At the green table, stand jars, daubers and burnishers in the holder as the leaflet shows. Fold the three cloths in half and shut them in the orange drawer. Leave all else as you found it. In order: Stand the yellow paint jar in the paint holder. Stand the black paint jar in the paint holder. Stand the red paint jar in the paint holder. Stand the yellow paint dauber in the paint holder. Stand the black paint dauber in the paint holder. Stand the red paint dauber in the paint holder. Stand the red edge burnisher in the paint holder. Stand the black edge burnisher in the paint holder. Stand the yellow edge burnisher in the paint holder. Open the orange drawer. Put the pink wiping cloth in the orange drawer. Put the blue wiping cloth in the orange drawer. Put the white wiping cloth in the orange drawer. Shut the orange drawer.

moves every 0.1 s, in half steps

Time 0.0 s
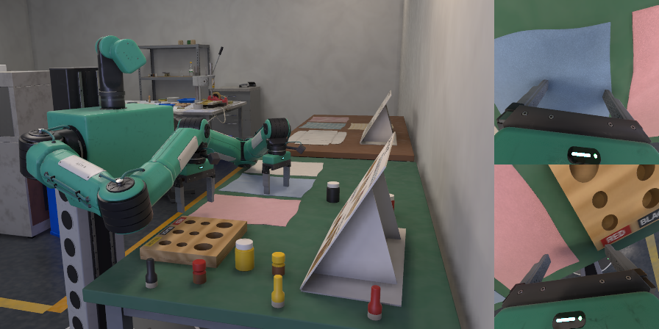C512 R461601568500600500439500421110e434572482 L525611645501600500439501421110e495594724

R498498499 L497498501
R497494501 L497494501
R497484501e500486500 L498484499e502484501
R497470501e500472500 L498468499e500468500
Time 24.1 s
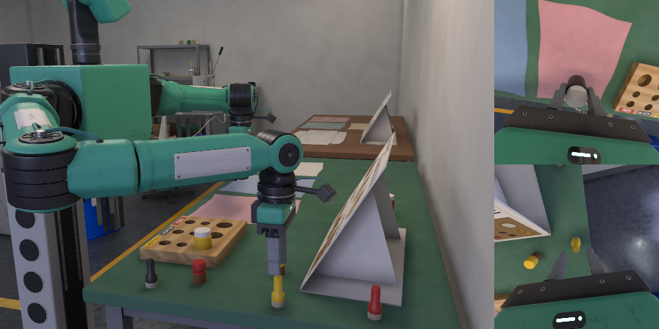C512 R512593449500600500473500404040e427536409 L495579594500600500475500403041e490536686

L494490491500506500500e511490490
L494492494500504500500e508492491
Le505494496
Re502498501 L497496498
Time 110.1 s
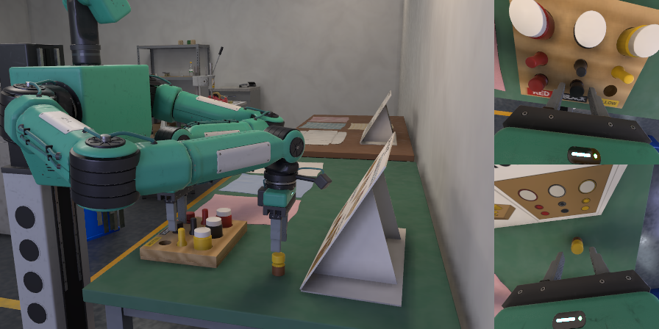C512 R515596482495600502473501404050e445540422 L456601528500600500473500404046e512550600

R497506501505502519500 L501450505498502499500
R496510502503500518500 L505448515
R496514502502500515500 L512452531
R496518502501500510500 L520462547500500500505
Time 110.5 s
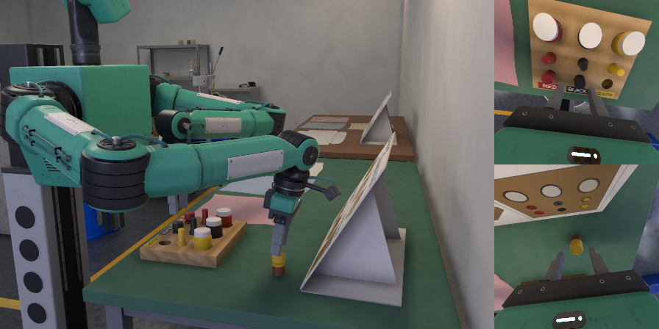C512 R515599482482598505472500404050e448541425 L457591531500600499472499404046e514545602

R497522501 L532472566
R497522501 L538482581
R499518502500500500500 L543488591
R499514502 L543490596e494482630
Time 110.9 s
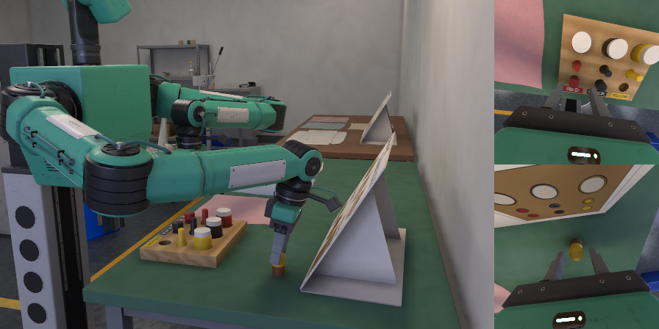C512 R514604482480598505473500404050e449544426 L465586547500600499472499404051e516542623

R499510502 L543490596
R499506502 L544488594
L546490593503500499505
L544490594503500499504
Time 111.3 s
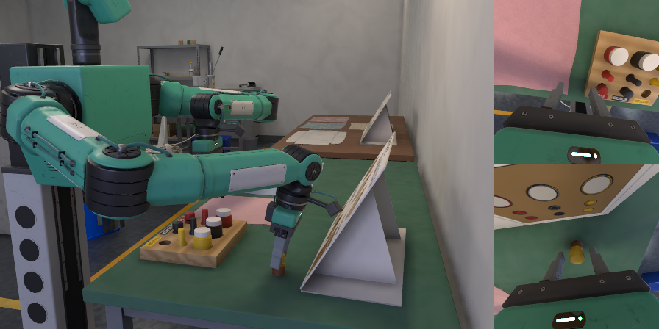C512 R514605482480598505473500404050e449544426 L474584567501600499472499404057e510538651

L543490591
L545488592
L544490594
R498500499 L544490594500500500503
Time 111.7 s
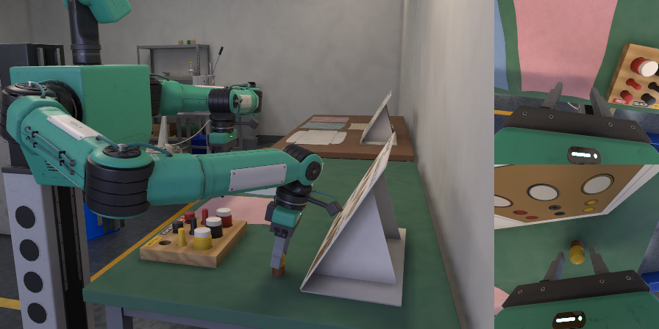C512 R515605482480598505473500404050e449544426 L484582587501600499472500404055e497535678

L545490592
L544488590
L539490579502498501500
L532492566
